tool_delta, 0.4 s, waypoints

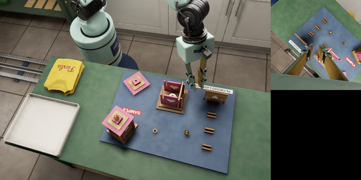R 154 910 503, 9 95 -30, -94 -2 -35, 26. Camera 1103, -11 87 47, 99 13 0

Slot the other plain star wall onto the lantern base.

R520452511519500444500
